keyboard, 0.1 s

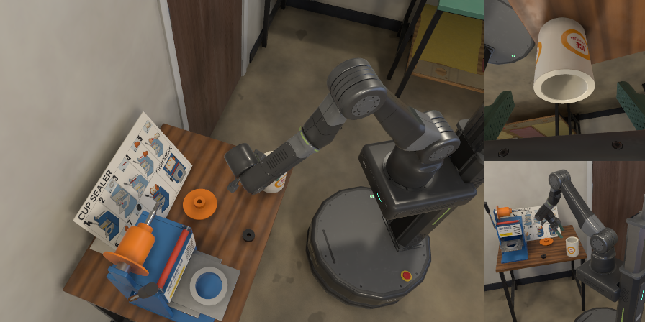R 72 1102 672, 30 86 41, -81 1 58, 110. Base. Camera 1296, 1 84 54, 100 -1 0

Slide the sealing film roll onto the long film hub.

> d5 f8 w6 i1
